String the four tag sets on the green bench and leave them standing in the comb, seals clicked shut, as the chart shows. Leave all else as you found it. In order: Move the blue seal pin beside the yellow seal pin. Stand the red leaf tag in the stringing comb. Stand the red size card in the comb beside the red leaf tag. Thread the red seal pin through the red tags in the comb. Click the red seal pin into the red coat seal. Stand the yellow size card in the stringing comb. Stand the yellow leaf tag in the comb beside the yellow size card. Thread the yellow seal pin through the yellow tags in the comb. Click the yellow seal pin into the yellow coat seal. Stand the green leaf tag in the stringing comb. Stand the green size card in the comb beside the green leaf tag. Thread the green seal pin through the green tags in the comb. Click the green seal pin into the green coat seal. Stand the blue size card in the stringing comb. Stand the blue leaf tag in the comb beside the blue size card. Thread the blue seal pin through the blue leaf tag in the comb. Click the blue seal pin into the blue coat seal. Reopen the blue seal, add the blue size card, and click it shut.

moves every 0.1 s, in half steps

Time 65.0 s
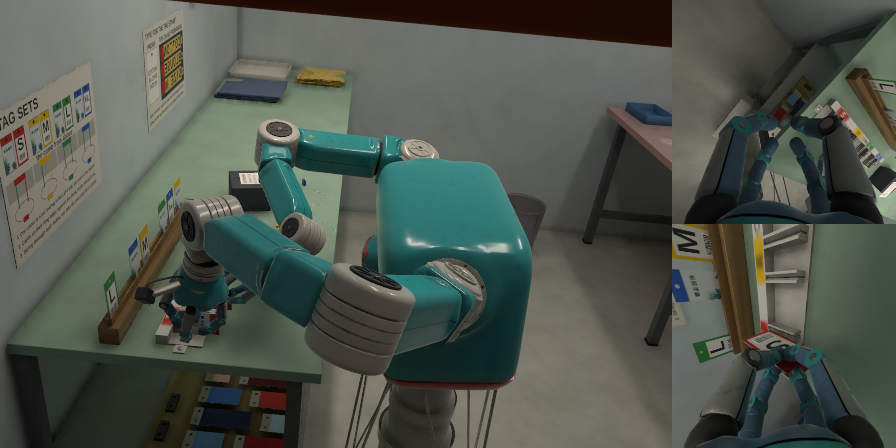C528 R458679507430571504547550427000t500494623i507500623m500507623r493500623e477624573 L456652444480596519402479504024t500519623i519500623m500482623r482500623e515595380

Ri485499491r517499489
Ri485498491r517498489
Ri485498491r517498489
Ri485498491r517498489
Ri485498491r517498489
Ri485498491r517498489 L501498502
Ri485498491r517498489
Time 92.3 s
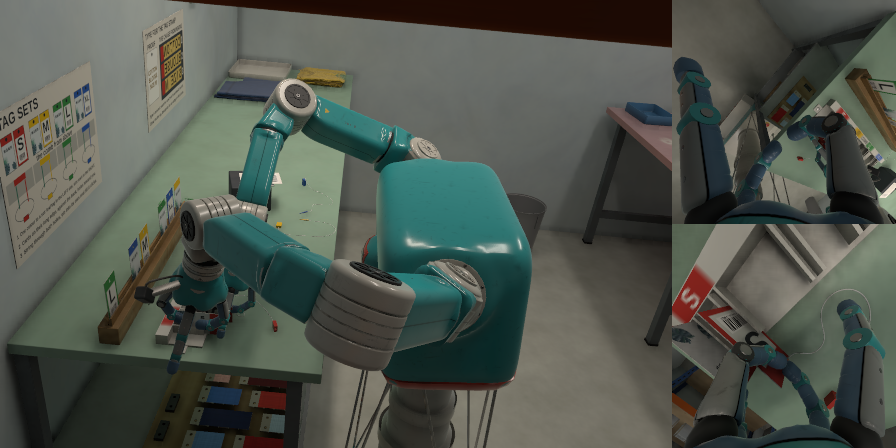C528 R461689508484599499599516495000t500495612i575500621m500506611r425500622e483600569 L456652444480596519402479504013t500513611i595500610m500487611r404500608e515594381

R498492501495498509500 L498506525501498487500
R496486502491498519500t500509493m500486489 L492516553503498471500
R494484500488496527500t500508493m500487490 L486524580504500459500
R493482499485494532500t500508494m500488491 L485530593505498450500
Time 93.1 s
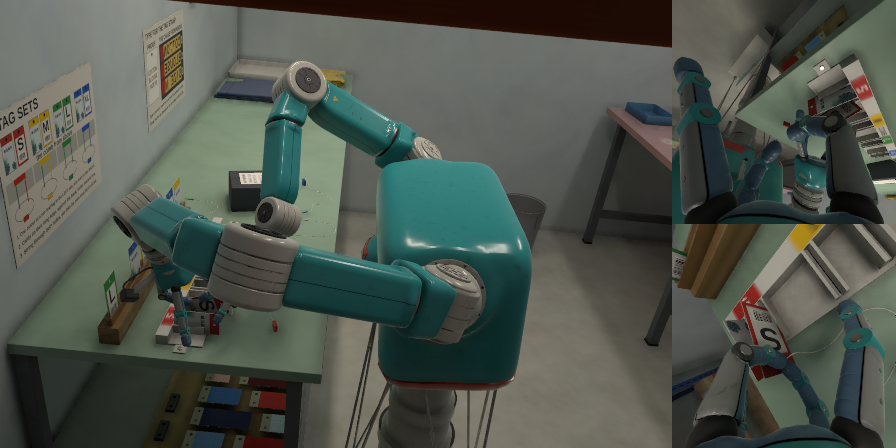C528 R457684508451585481587549497000t500494612i575500621m500506611r425500621e487591572 L452663474533591524406533502013t500513611i595500610m500487611r404500608e482603414

R491486499486490534500 L484532596506498452500
R491486499487488531500t500506495m500490493 L484530591504496453500
R496488500489490526500e488522518 L489526576504496459500
R497488499491492521500e491516510 L492520558505498470500
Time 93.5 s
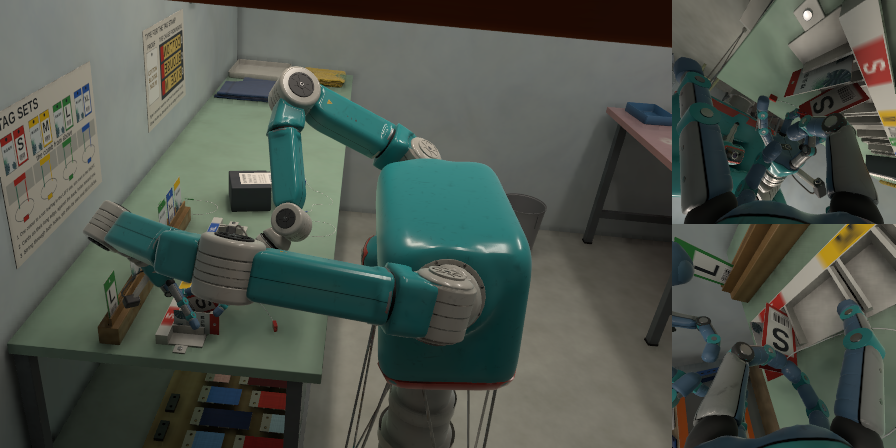C528 R455681508434567467572569497000t500494612i575500621m500506611r425500621e485595577 L449670497566570529427568502013t500513611i595500610m500487611r404500608e472621440

R499492498495494513500 L496510532502500484500
L501502513500500496500
R500498500501500502500
hold
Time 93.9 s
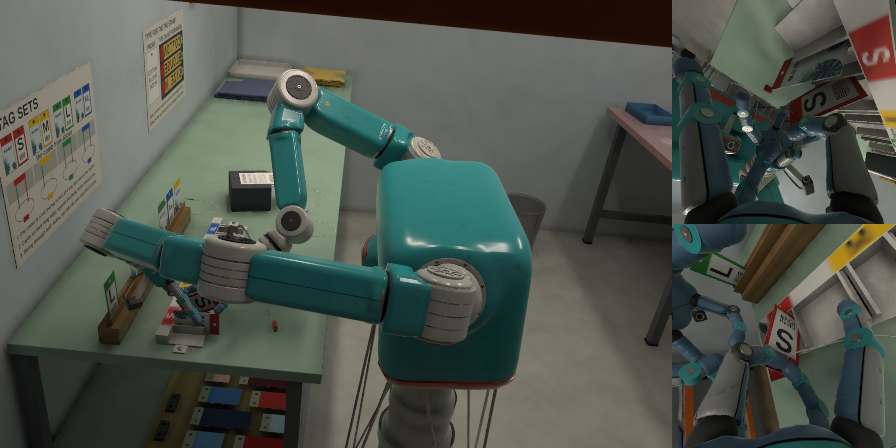C528 R454681508431563464568573497000t500494612i575500621m500506611r425500621e484597578 L448672501571564529432573503013t500513611i595500610m500487611r404500608e472626448

hold
L503498501
L507506501
L515516505
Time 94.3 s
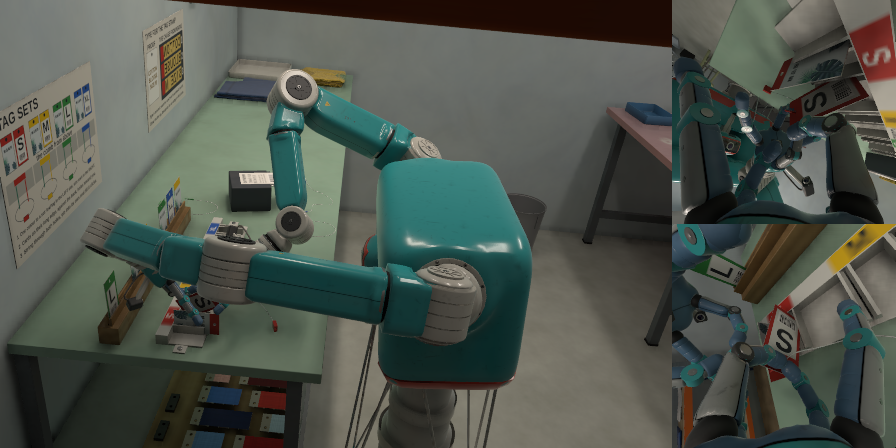C528 R454681508431563465568573497000t500494612i575500621m500506611r425500621e484597578 L449673501571564529432573503013t500513611i595500610m500487611r404500608e472626448

L521526509
L524532510
L524530510
L521524509
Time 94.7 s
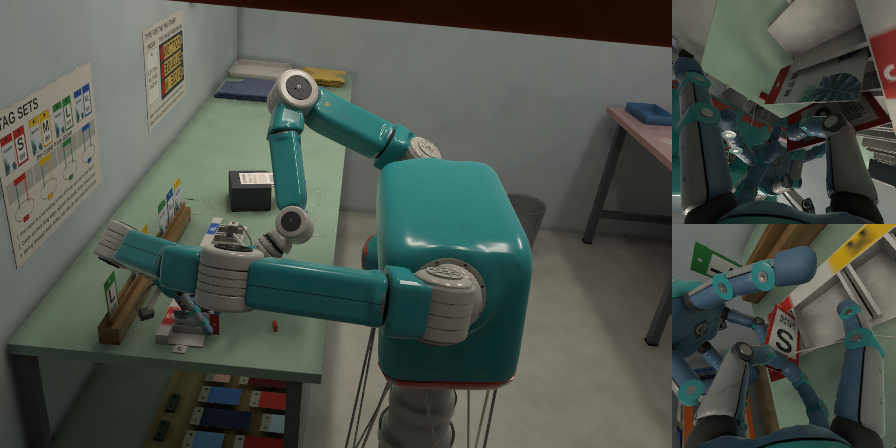C528 R454681508431563465568573497000t500494612i575500621m500506611r425500621e484597578 L453679503571564529432573503013t500513611i595500610m500487611r404500608e471628445

L516514506
L510506502
hold
hold
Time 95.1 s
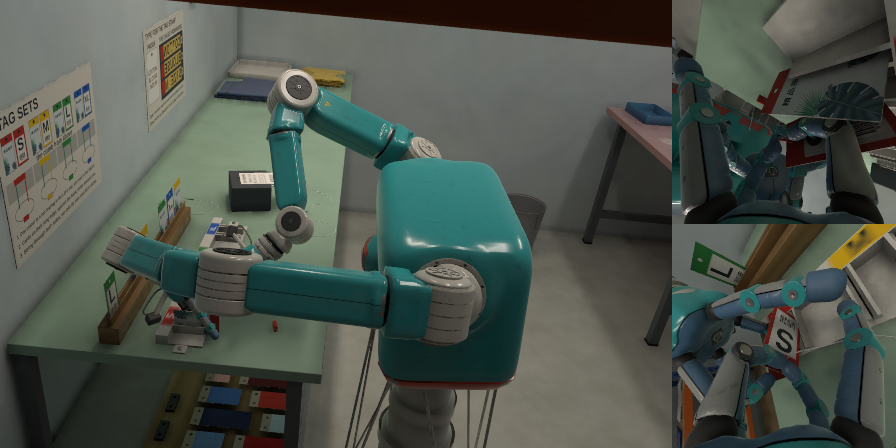C528 R454681508431563465568573497000t500494612i575500621m500506611r425500621e484597578 L455682504571564529432573503013t500513611i595500610m500487611r404500608e471629443

Lt500496500i501500499m500504500
Lt500495500m500505500
Lt500495500m500505500
Lt500495500i502500498m500505500
Lt500495500m500505500
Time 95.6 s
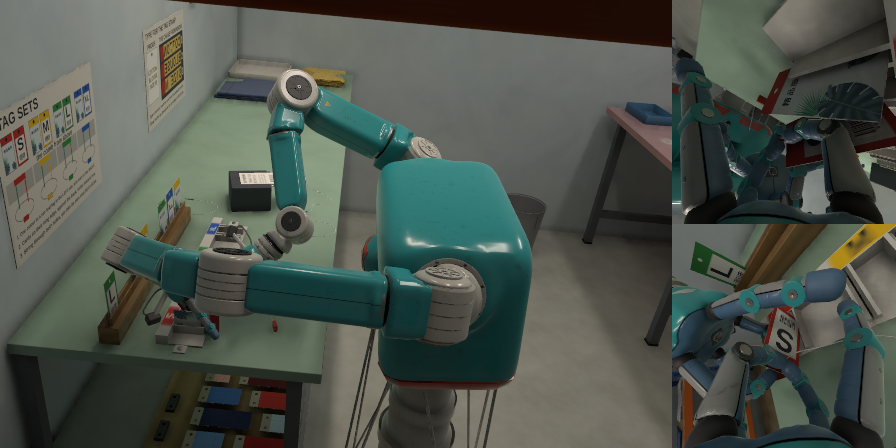C528 R454681508431563465568573497000t500494612i575500621m500506611r425500621e484597578 L455682504571564529432573503004t500509611i594500610m500491611r404500608e471629443

Lt500498499
R502496499 L503498501t500498498i501500499m500504497r501500501
Lt500496496i499500501m500507494r504500503
Lt500497497i496500503m500504495r505500504
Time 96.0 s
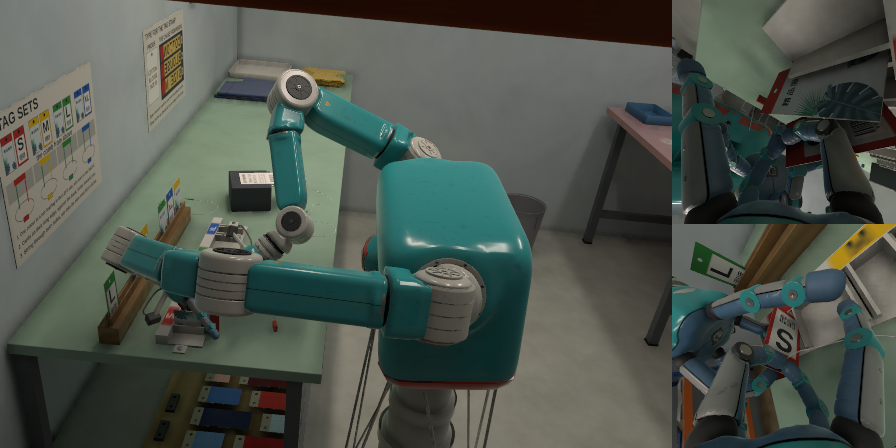C528 R454681508431563465568573497000t500494612i575500621m500506612r425500621e484597578 L455682504571564529432573503000t500506611i593500611m500494611r405500609e471629444

Lt500499498m500502497r505500504
Lt500499499m500502498r504500503
R504496500 L500496500i497500502r504500503
R505494502t500505496m500493495 L497494499i496500503r504500503
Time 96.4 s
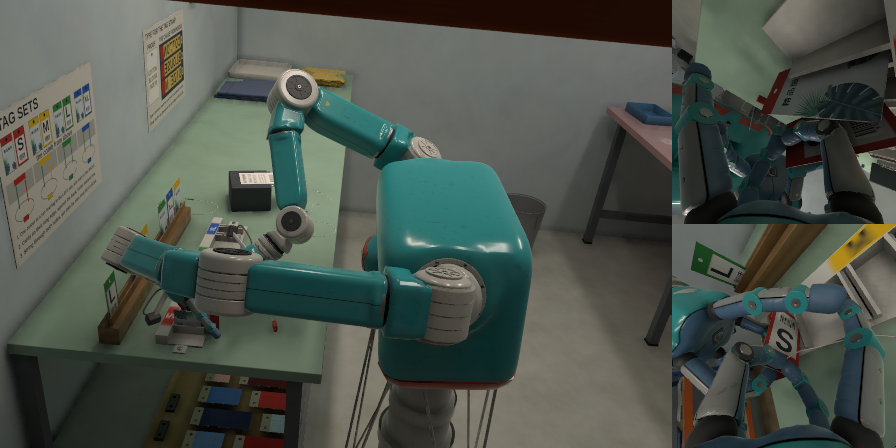C528 R454680508431563465568573497000t500494612i575500621m500506611r425500621e484597578 L455682504571564529432573503000t500507610i590500614m500494610r410500613e471629444

Rt500502499m500498499
Rt500499500m500501500 Lt500498499i497500502r504500503
Rt500498500m500503500
Rt500496500m500504500
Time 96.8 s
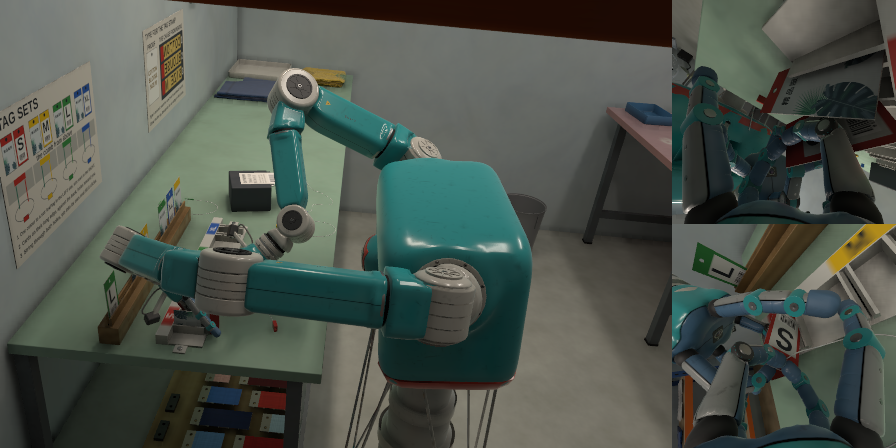C528 R455680508431563465568573497000t500494612i575500621m500506611r425500621e484596578 L455682504571564529432573503000t500506611i586500617m500494610r414500616e471629444

Rt500493499i506500497m500507500r494500497 Li499500500
Rt500495499i513500493m500505500r487500493 L502496499
Ri513500493r487500493 Li499500500
Ri514500491r486500491
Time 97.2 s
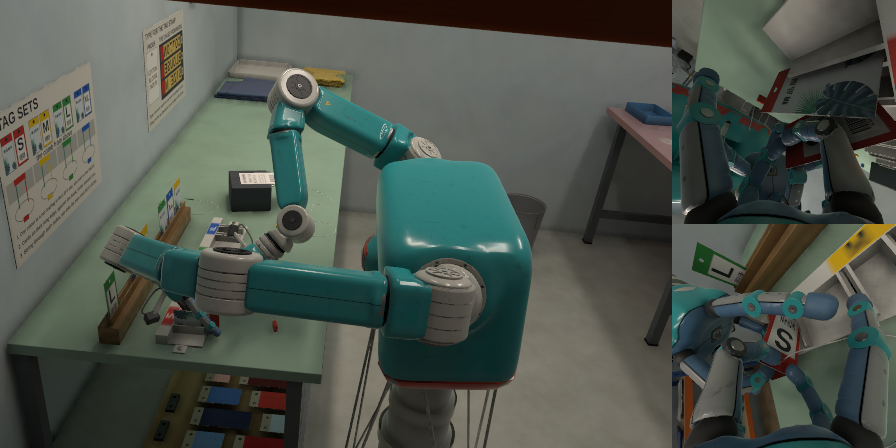C528 R455680508431563465568573497011t500487611i585500617m500512611r415500617e484597578 L455681504571564529432573503000t500506611i584500617m500494610r415500617e471629444

Ri510500493r490500493
R503496501
R506494504i504500497r496500497 Lm500502499
R510490509
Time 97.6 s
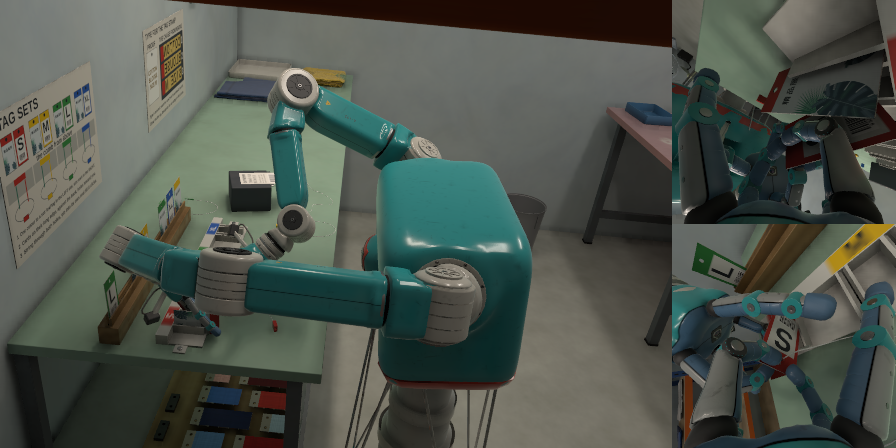C528 R455680508431563465568573497012t500487611i594500610m500513611r406500610e484596579 L455681504571564529432573503000t500506611i584500617m500494610r415500617e471629444

R512486512i501500499r499500499 L500496494
R511486511 L499494487
R509492505 L497490484
Rr499500499 L497484484
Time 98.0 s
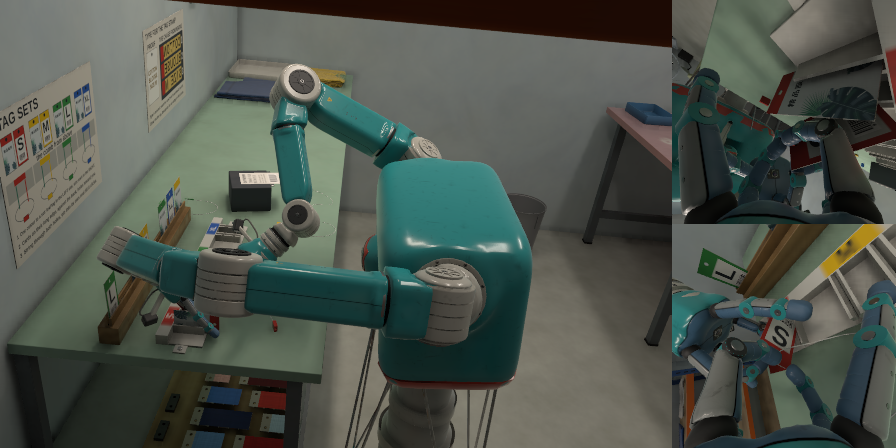C528 R457678510431563465568574497012t500487611i596500609m500513611r404500609e485595581 L454681502571564529432573503000t500506611i584500617m500494610r415500617e471628442

L497480482e502482488
R503494497 L498478479
R509478479e510480478 L498482468
R513462458e517468463 L498490460
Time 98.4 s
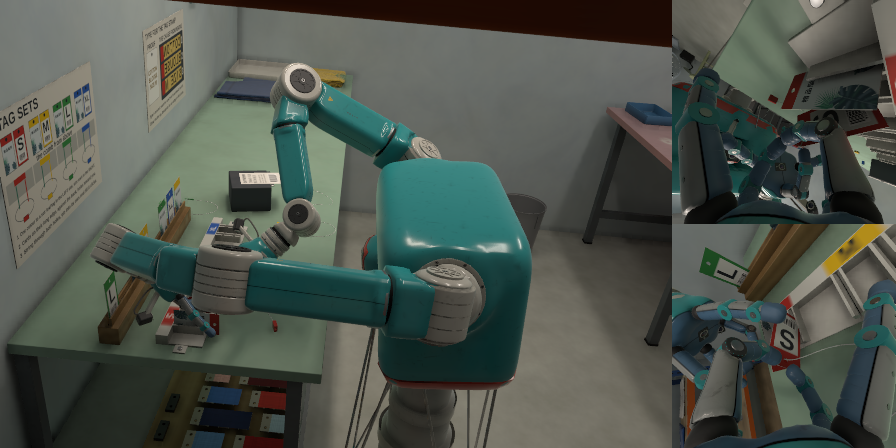C528 R458676509431563464568573497012t500487611i596500609m500513611r404500608e486593579 L453677497571565529432573503000t500506611i584500617m500494610r415500617e471625438

R508456438e518470451 L502494462
R501460435e517478452 L502496473
R498474460e511488469 L501496487
R501488487
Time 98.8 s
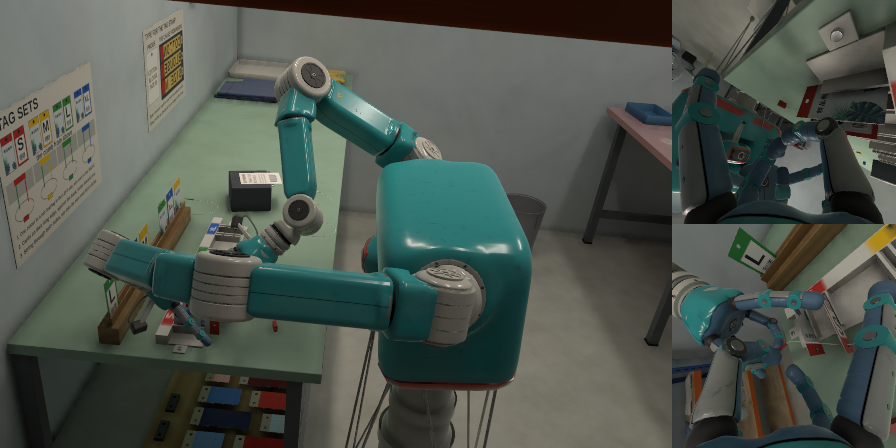C528 R458669497431563465568573497012t500487611i596500609m500513611r404500608e489588570 L453677490571564530432573503000t500506611i584500617m500494610r415500617e472624433

R502496499
hold
hold
Lt500498498
